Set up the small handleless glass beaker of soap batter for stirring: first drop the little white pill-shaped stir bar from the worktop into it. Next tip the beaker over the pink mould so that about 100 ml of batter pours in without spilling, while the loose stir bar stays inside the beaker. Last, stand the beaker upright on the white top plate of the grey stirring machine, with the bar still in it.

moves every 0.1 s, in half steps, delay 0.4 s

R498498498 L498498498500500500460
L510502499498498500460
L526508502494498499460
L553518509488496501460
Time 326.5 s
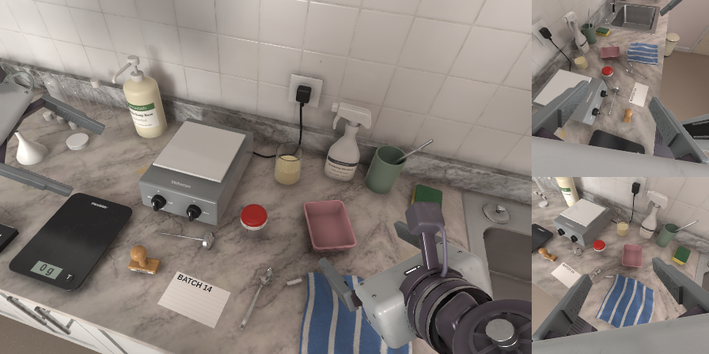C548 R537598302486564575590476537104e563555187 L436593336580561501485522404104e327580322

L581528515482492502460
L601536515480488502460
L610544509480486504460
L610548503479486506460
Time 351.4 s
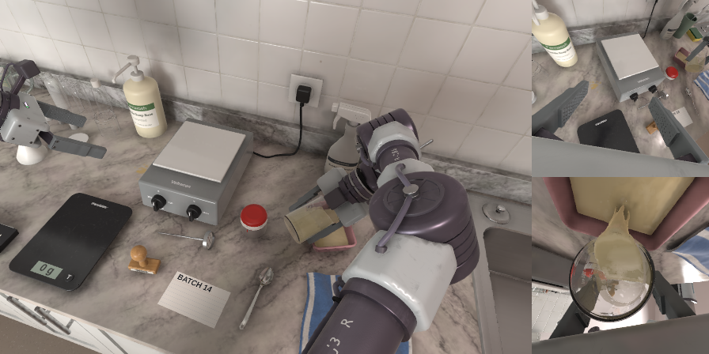C548 R525651345435575490549532419068e547575295 L420611369556571543561500421104e326578321

hold
hold
hold
hold
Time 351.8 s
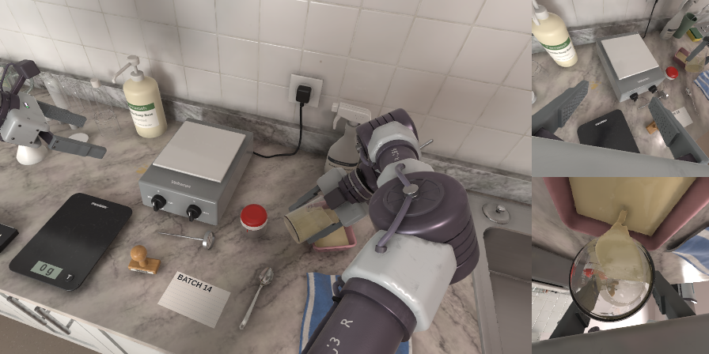C548 R525651345435575490549532419068e547575295 L420611369556571543561500421104e326578321

hold
hold
hold
hold
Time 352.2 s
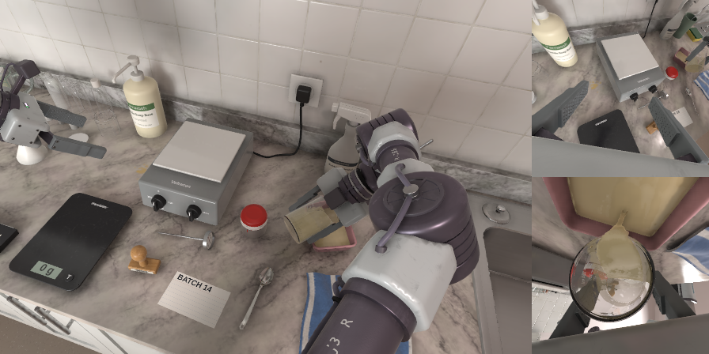C548 R525651345435575490549532419068e547575295 L420611369556571543561500421104e326578321

hold
hold
hold
hold
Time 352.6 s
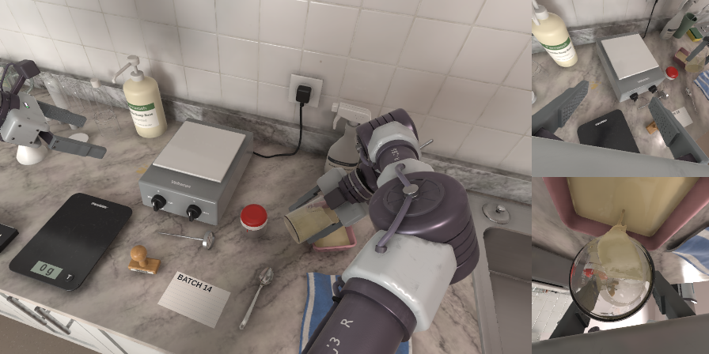C548 R525651345435575490549532419068e547575295 L420611369556571543561500421104e326578321

hold
hold
hold
R497500494
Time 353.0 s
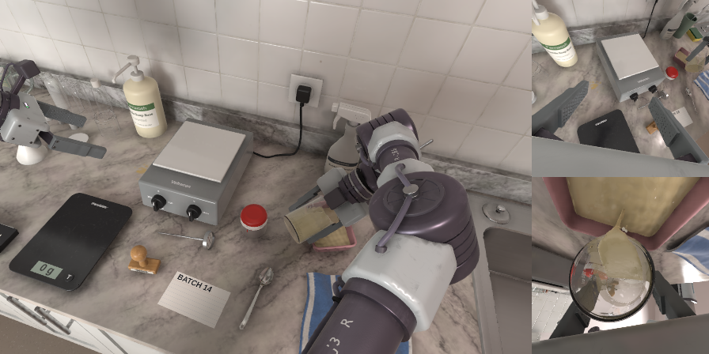C548 R525651345435575490549532419068e547575295 L420611369556571543561500421104e326578321

hold
hold
hold
hold
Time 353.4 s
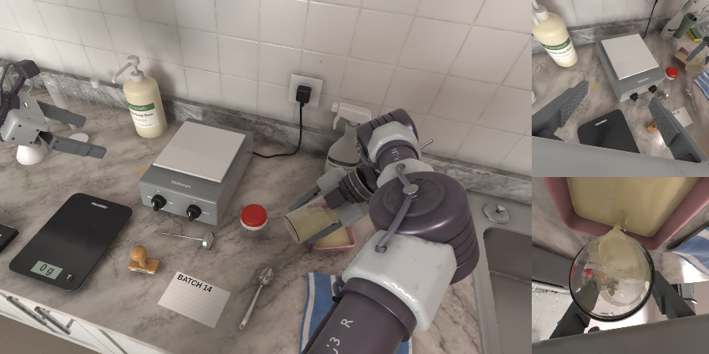C548 R525651345435575490549532419068e547575295 L420611369556571543561500421104e326578321

R499502494502500494500
R499504494505500488500
R499508492510500479500
R501510494514500473500
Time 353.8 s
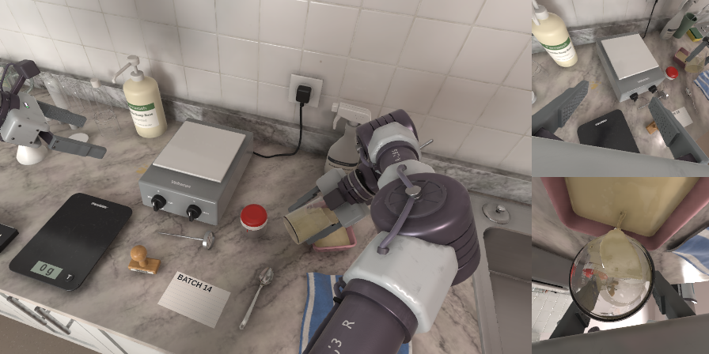C548 R525651345435575490549532419068e547575294 L420611369556571543561500421104e326578321

R502508496519500467500
R502502498521500466500
R502498500521500464500
R504496502519500463500
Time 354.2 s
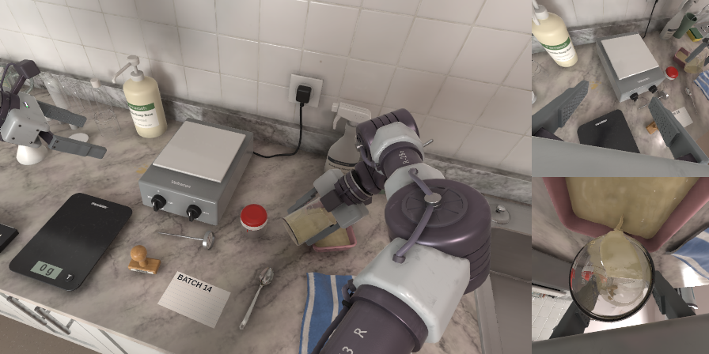C548 R525652345441580492551530419068e551575291 L420611369556571543561500421104e326578321

R506494502519500463500
R508490503519500463500e501474492
R510484503519500463500e496472498
R512482503519500465500e492474503
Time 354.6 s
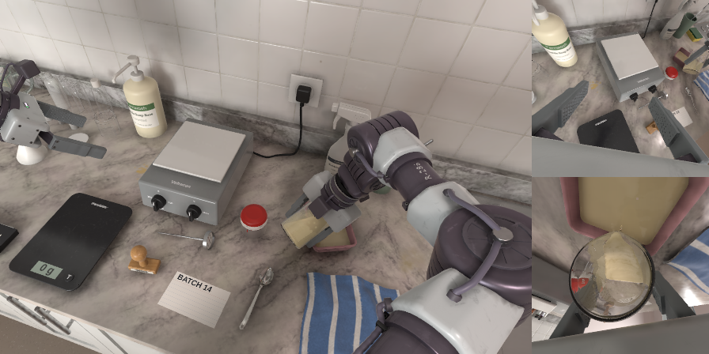C548 R525654345464593505559527424068e559573281 L420611369556571543561500421104e326578321

R514480503519500463500e487476509
R511478507519498463500e483474513
R496466518519494467500
R475452532518490473500e457456533
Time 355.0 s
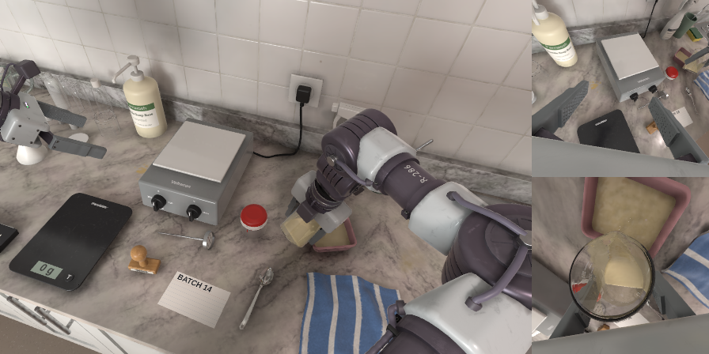C548 R527653345485598516564522426068e560569279 L420611369556571543561500421104e326578321

R452436544516484481500e443440537
R437426553513480487500e437440539
R425428560511476489500
R418440565511476489500
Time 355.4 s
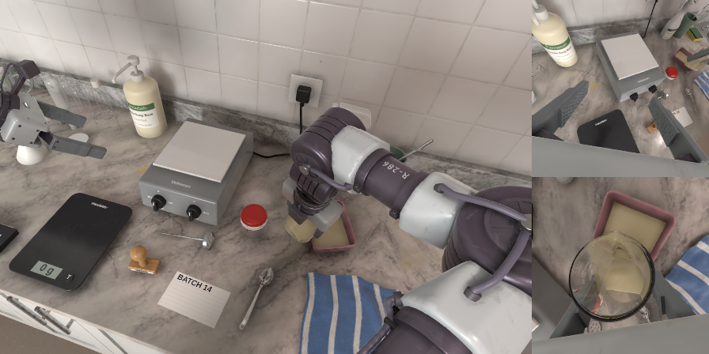C548 R528648348508596528570515430068e557564281 L420611369556571543561500421104e326578321

R414462571513474489500
R409482575515472489500
R405494576515470487500
R405496574515470487500
